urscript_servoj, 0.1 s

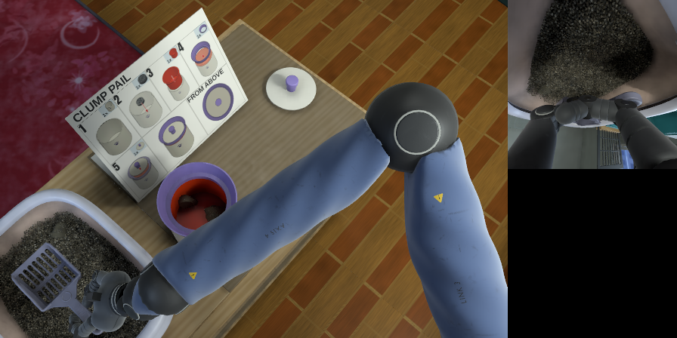R joints 124 18 -121 115 -35 -11 52, 776 149 148, 46 45 -77, -70 72 0, 0, tips 0 -3 165, 15 -27 117, -15 32 178. Torso joints 531. Base. Camera 444 -28 1173, 30 -26 -92, -65 -76 0
servoj([2.1569, 0.3203, -2.1077, 2.0088, -0.6053, -0.1849, 0.9032])
rq_move(255)
set_thumb([0.000, -0.003, 0.165])
set_index([0.015, -0.027, 0.117])
set_middle([-0.015, 0.032, 0.178])
set_torso([0.531])
set_base([0.000, 0.000, 0.0000])

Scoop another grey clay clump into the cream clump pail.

set_thumb([0.000, 0.003, 0.162])
set_index([0.015, -0.027, 0.116])
set_middle([-0.015, 0.014, 0.173])
set_base([0.000, 0.000, 0.0002])
